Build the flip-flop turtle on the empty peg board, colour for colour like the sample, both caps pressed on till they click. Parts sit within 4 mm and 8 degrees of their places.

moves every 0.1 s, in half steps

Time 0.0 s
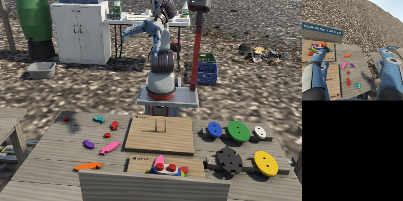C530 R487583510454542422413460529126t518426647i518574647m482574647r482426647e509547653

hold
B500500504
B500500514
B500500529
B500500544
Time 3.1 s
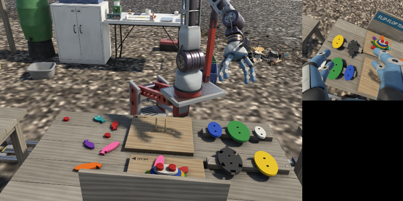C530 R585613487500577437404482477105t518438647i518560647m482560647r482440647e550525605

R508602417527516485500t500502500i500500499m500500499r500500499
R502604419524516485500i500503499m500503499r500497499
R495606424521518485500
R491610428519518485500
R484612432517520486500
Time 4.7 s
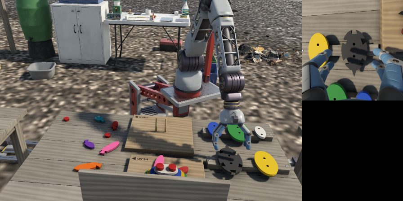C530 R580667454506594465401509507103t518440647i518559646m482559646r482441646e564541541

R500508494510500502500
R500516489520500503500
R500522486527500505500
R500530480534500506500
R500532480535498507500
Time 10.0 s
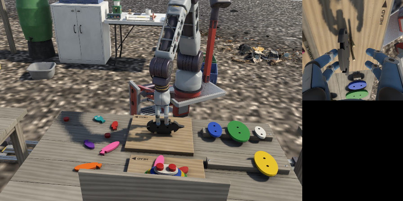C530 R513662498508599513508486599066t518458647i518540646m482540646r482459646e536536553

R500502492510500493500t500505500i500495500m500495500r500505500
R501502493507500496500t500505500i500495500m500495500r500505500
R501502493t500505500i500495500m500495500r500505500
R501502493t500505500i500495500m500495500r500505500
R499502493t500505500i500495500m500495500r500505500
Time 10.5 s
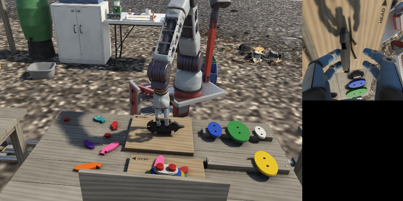C530 R513663496511598519507480598052t518466647i518534647m482534646r482466647e534538549

R499502493t500505500i500495500m500495500r500505500
R499502493t500505500i500495500m500495500r500505500
R500502494t500505500i500495500m500495500r500505500
R500502494501498499500t500505500i500495500m500495500r500505500
R500502494t500505500i500495500m500495500r500505500
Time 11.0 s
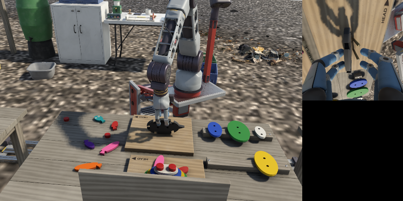C530 R513663494511598519507480598037t518474647i518526647m482526646r482473647e534539548

R499500493500500500500t500505500i500495500m500495500r500505500
R500500494t500505500i500495500m500495500r500505500
R500500494t500505500i500495500m500496500r500505500
R500502494t500504500i500495500m500495500r500505500
R499502493t500503499i500496499m500496499r500504499
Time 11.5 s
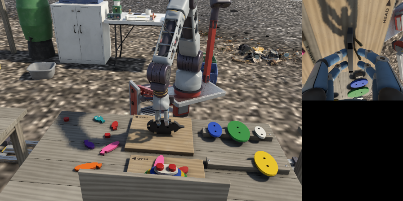C530 R513663493511598519507480598021t518481647i518519647m482519646r482481647e533540547

R500502492t500501500i500499500m500500501r500501500
Rt500503500i500497500m500498500r500502500
R500500497t500501500i500498500
Rt500505499i500493498m500492498r500508498
Rt500501500i500499500m500498500r500501500
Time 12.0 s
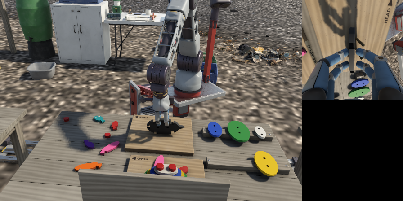C530 R513664491511598519507480598014t518485646i518514646m482515646r482485646e533540546

Rt500504501i500497501m500497501r500503501
Rt500500501i500500501m500500501r500500501
Rt500503498i500495498m500494498r500506498
Rt500506496i500489495m500490495r500510495
Rt500508496i500488495m500489495r500511495
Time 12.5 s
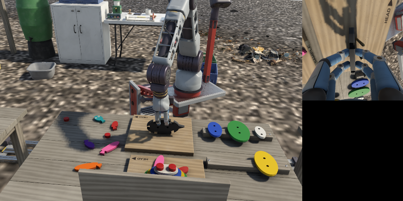C530 R513664491511598519507480598009t518487646i518512646m482512646r482487646e533540546

Ri500490496
hold
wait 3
R500494500
R500486500
R497476500500498497500
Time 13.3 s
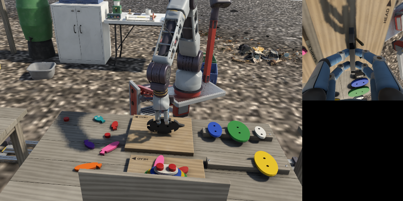C530 R513662492511598519507480598008t518488645i518512646m482512646r482488645e533540546

R493470499497494494500
R486468497494486486500
R477472497492478477500
R468480495486470472500
R460488497481466466500
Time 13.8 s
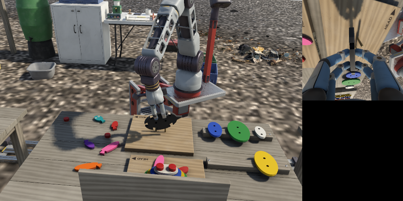C530 R508655491525596514486489598008t518488645i518512646m482512646r482488645e530539549

R458492497473462464500
R458494494468462464500
R459494495461460466500
R458494494458462468500
R458494497452462471500
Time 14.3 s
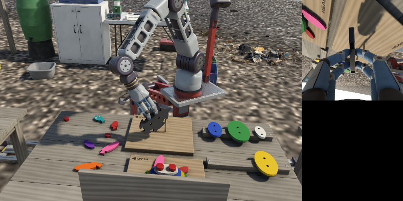C530 R498653489550586498457527586008t518488645i518512646m482512646r482488645e517544549

R459494495449464474500
R458494497444466477500
R459496495441468482500
R460500497439472487500
R466508497442476490500
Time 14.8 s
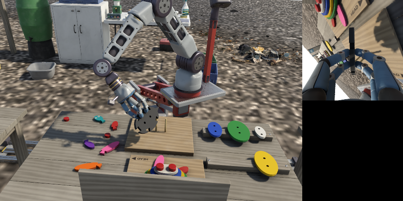C530 R488652487567569475446570547008t518488645i518512645m482512646r482488645e504549551

R473522498455482494500
R480538497468490495500
R490548498482494498500
R494554500
R500546500
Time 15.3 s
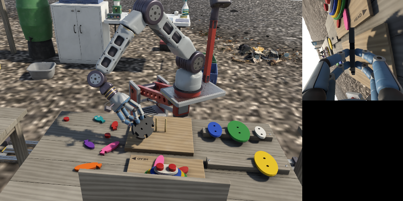C530 R485662486571562466445579527008t518488645i518512645m482512646r482488645e494557550

R500536500i500490495
R500524500
R500516500
hold
hold
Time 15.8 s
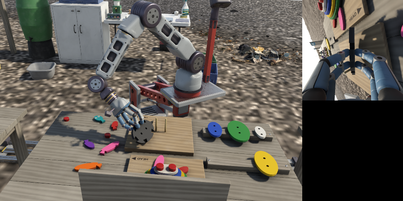C530 R485667486571562466445579527008t518488645i518511645m482512645r482488645e492560548

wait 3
R500502500
R501506499
R503510497
R503512497
R501512496
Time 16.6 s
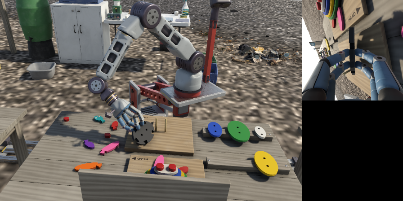C530 R485669486571562467445579528008t518488645i518511645m482512645r482488645e492561547

R501508496t500505498i500493497m500493497r500507497
R501504499t500502499i500497499m500498499r500502499
Rt500499500i500501500m500501500r500499500
hold
Rt500499500m500501500
